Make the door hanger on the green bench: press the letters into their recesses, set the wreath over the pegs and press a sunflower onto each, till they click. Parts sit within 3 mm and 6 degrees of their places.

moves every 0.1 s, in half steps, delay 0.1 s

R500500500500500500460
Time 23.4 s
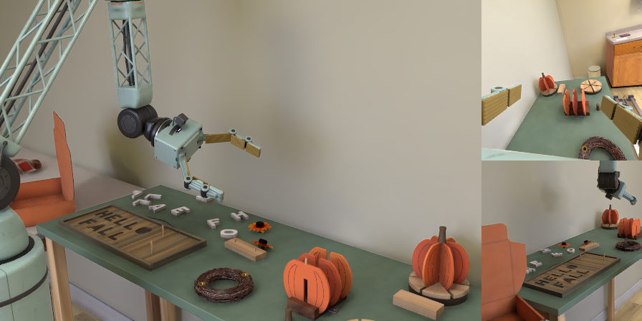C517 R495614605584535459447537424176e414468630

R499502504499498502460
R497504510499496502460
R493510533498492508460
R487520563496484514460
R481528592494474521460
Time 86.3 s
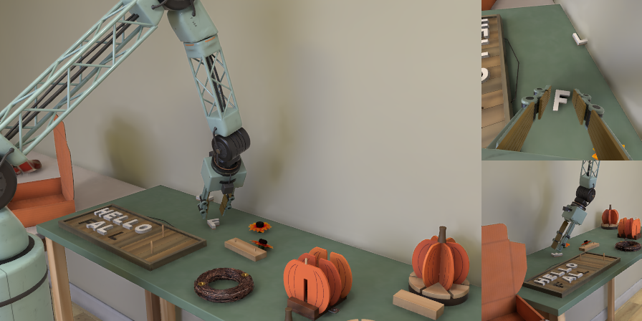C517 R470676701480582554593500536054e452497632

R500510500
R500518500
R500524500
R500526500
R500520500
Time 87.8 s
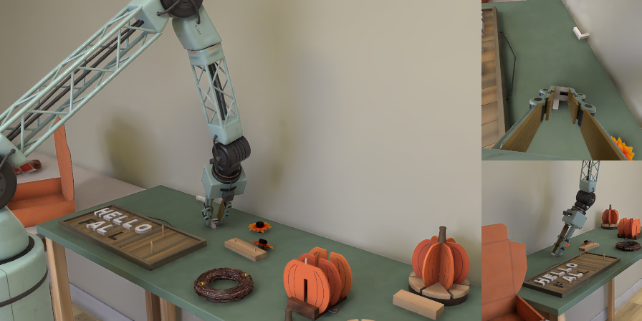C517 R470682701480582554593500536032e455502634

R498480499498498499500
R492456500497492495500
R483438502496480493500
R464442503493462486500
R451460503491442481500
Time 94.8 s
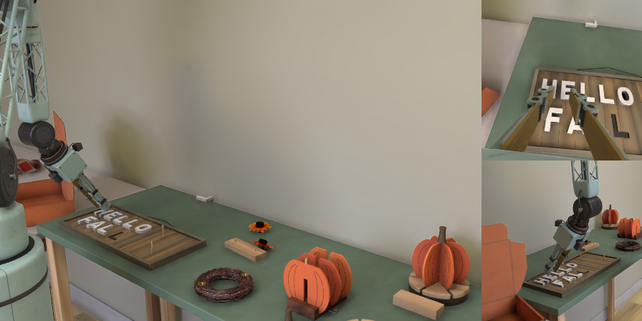C517 R377672719540583540570501428047e343484677

R619498565504504501500
R620500568
R618500569
R619498567
R618500567505498497500
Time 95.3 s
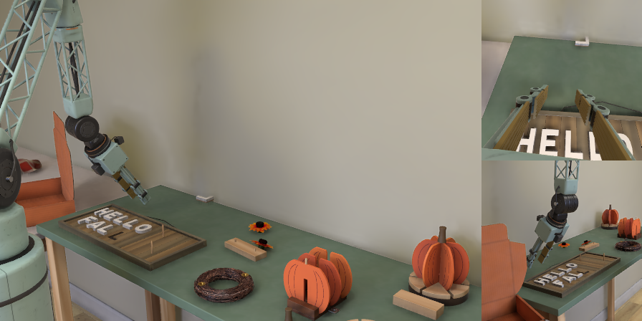C517 R407672736539583539568502427069e369486677

R619500567505496495500
R618500567505494495500
R616498569505492495500
R618500567506492493500
R613504566506492493500
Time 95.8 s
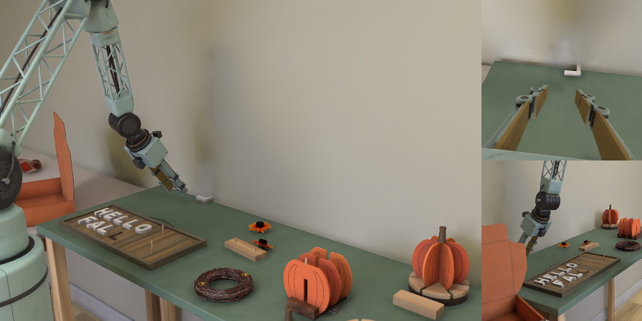C517 R438672754539581543572502431069e390493677

R598512558504492493500
R577520546504494493500
R548520530
R523516515503498495500
R507508506
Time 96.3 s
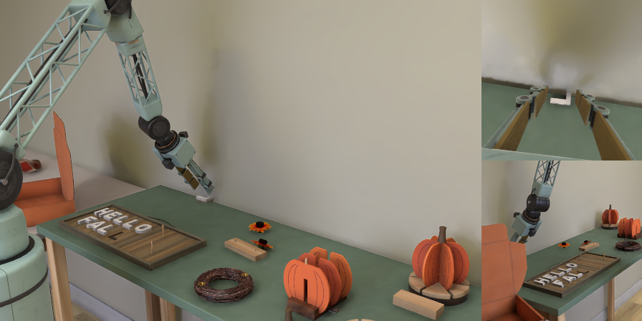C517 R456675764540580545575500434069e401501680

hold
hold
hold
R498510499499500502500
R498518499
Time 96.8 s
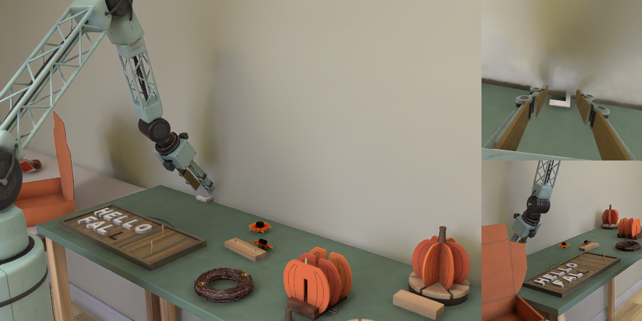C517 R456676764541579546575500434069e401502681

R499526502499500502500
R499526502
R500520500
R500514500500500500475
hold
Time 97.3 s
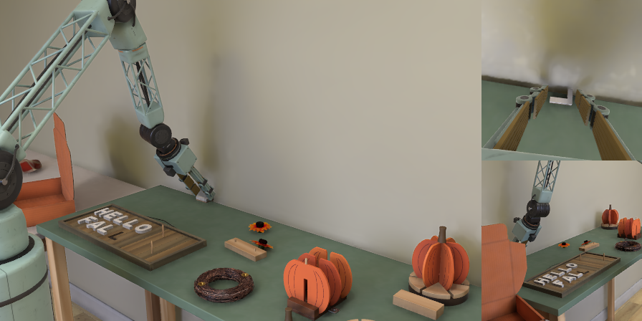C517 R456682764540579546575500434069e402506683

hold
hold
hold
hold
hold
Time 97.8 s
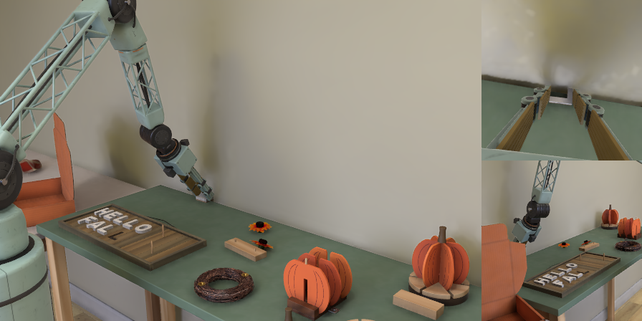C517 R456682764540580546575500434054e402506683

hold
hold
hold
hold
R499492498
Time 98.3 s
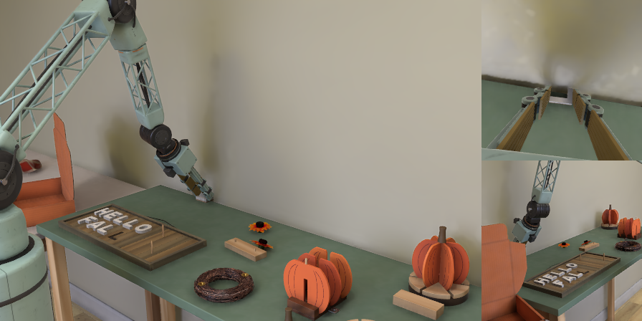C517 R456682764540580546575500434053e402506683

R495480495499502502500
R486460482501510504500
R473448464500520506500
R451454437502534509500
R434474416501546511500
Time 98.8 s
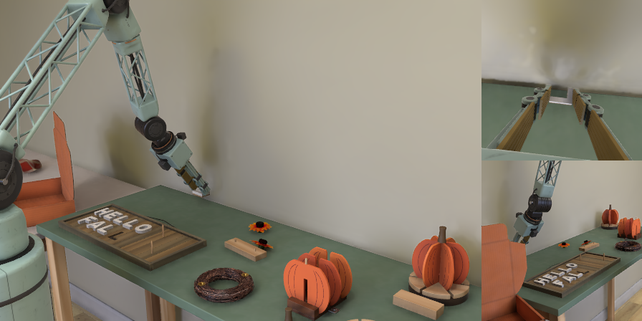C517 R452673759541580543568504427053e399499679

R421494400499554512500
R417500393497558512500
R416504390495560511500
R416504388494560509500
R416504388492560506500
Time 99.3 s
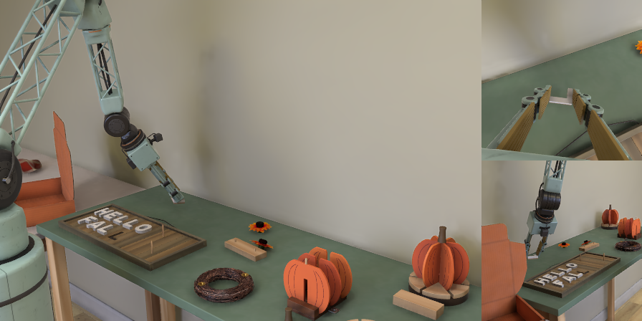C517 R429671731549584521522512403053e378488676

R414504388493560504500
R414504388491560504500
R416506388489562501500
R416504390486564498500
R415504392485564496500
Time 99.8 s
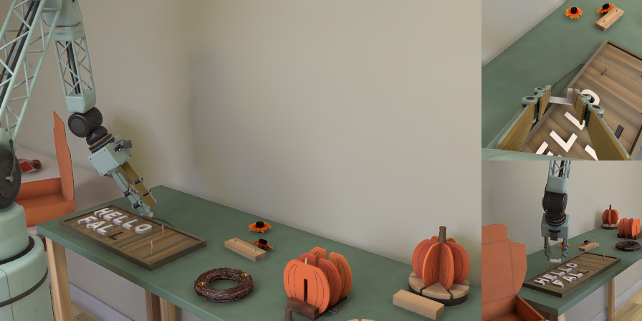C517 R408671702552585492470509405053e360486678

R420506398483562495500
R428508408480558497500
R446518431484546500500
R463528455487532501500
R482530476491518502500
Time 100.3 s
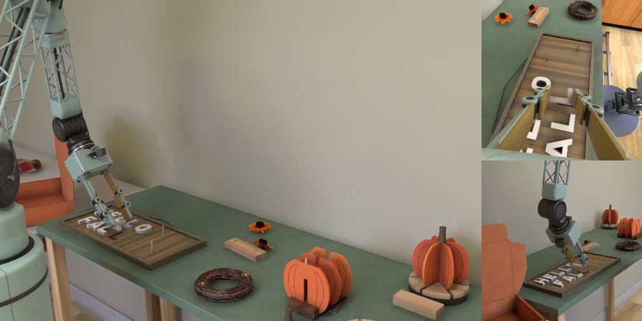C517 R392675682546580461434502425053e352492685

R494520492
R499510498
R501504498502500501500
hold
hold
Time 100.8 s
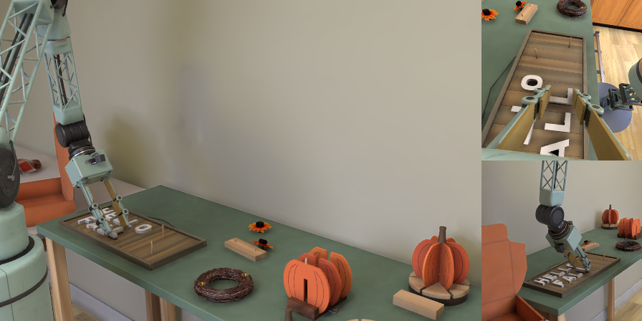C517 R391677681544580459431500428053e353495687

hold
R499504502
R501506502
R502508501
R501506498
R500508500
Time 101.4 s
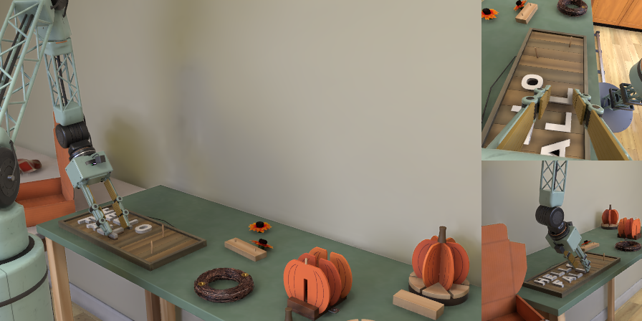C517 R391679681544580458431500428053e353497688

R500508500
R500510500
R500516500
R500524500
R500524500
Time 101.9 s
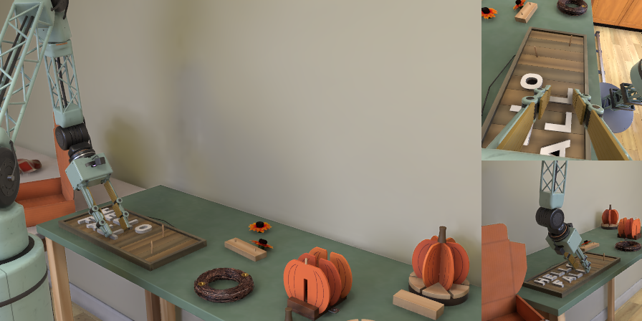C517 R391680681544579458431500428053e352498689

hold
hold
R502514501
R502504501501500502510
hold
R500502500
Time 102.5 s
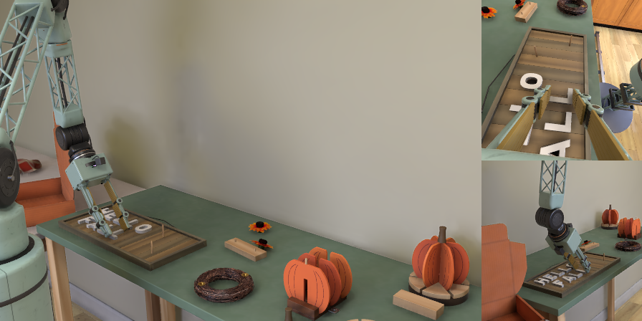C517 R391680681544580458431500428057e353498689

hold
hold
R500492500
R502480499
R508458494
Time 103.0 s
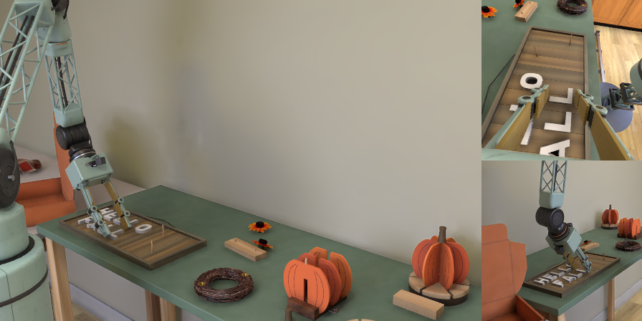C517 R391678681544580458431500428063e353496688

R521442485
R542448468498500501500
R566466449494500500492
R588486435491500502500
R601494424493500502500
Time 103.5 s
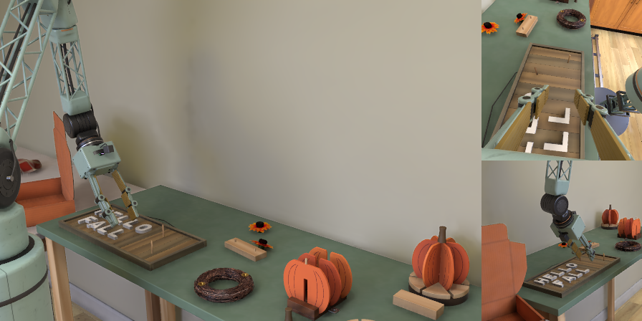C517 R404668671542580457431497427063e364486678

R609500418495502503500
R609500418496504501500
R607500417496504499500
R607500419498504499500
R604500421500506500500
